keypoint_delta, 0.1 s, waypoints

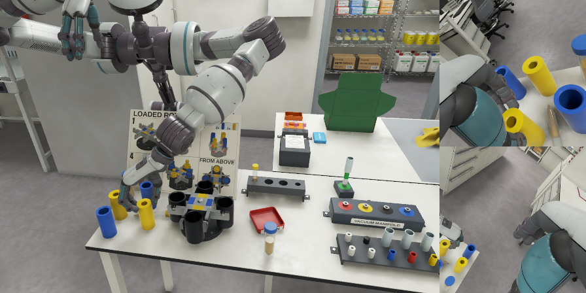R -394 180 922, 0 100 0, -15 0 -99, 119, tips 21 -14 152, 30 130 154, 6 130 155. L -248 599 718, 0 100 -1, 96 1 29, 35, tips 21 -30 153, 30 -86 154, 6 -86 154. Base. Camera 698, -1 50 87, 100 3 0

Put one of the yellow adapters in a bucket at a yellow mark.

R500499501500500499500500499t500500500 L510420490486500496514500504t501481495i499514496m500507498 B500500500
